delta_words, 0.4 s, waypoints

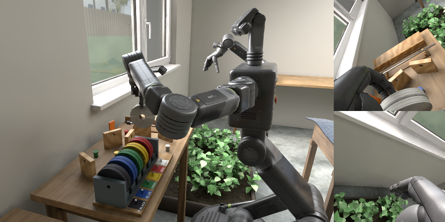R 307 229 1525, 0 100 0, -63 0 78, 96, tips 15 -12 123, 21 106 124, 4 106 125, -13 107 122, -28 104 102. L -100 285 905, -4 100 4, -7 4 -100, 25, tips 15 -27 124, 24 -67 125, 7 -67 125, -10 -42 56, -22 -42 50. Base. Camera 534, 0 33 94, 100 -1 0

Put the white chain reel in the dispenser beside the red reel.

R near 1 L right 8 down 47 near 65 cw 12 close 15t501488497i499507498m500504499r500501501l500500500 B500500500
